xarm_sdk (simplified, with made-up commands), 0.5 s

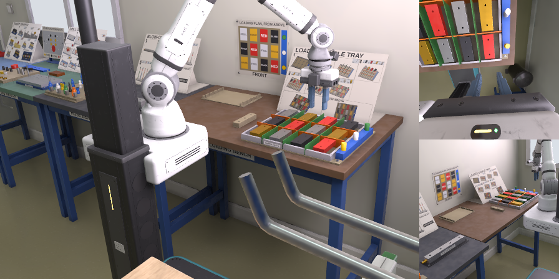R 349 -424 197, 0 0 -100, -3 -100 0, 34. Base. Camera -914 -978 673, 71 58 -40, 61 -79 -6
arm.set_servo_cartesian([348.6, -424.2, 196.9, 179.8, -0.2, -1.9])
arm.set_gripper_position(260)
base.move(0.0, 0.0, 0.0)

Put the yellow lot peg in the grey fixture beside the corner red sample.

finish()
